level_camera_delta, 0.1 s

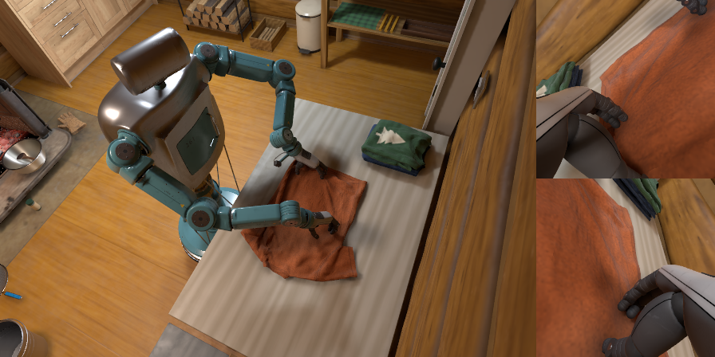R 66 1206 545, 11 97 -21, 91 -1 41, 40, tips 15 20 124, 21 74 126, 4 74 125. L 34 1207 807, 1 100 0, -97 1 24, 85, tips 15 3 124, 21 -97 126, 4 -97 125. Base. Camera 1223, -9 83 55, 99 11 0

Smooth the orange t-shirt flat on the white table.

R499505499499500501503t500499500i501504501m499500500 L497502519500500500499t500499500i500500500m500501500 B500500500
